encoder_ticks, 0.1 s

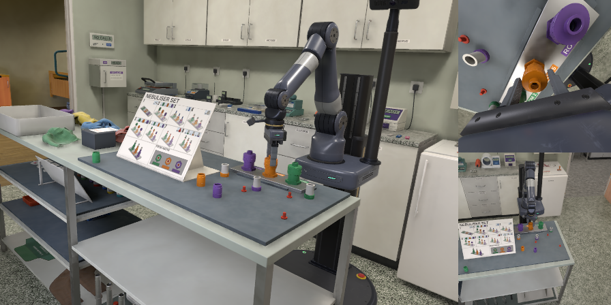R joints 6 27 102 0 52 38, 440 -40 85, -1 0 -100, -70 -71 0, 54. Torso joints 499. Base. Camera 1493 634 421, -75 -62 -25, -65 76 6
2116,2357,3204,2047,2634,2485,54,499,0,0,2048

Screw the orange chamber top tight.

2119,2355,3207,2051,2629,2179,54,499,0,0,2048
